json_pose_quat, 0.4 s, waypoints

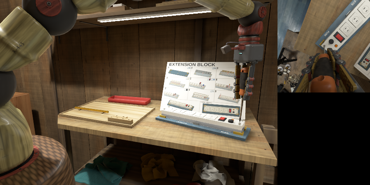R 711 -385 967, 0 0 -100, 70 72 0, 26. Base. Camera -48 -530 1130, 74 64 -21, 65 -76 -2
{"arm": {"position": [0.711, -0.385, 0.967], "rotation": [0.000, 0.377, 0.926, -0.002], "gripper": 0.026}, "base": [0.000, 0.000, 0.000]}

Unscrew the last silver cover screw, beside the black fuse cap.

{"arm": {"position": [0.712, -0.385, 0.958], "rotation": [0.000, 0.237, 0.971, -0.002], "gripper": 0.000}}
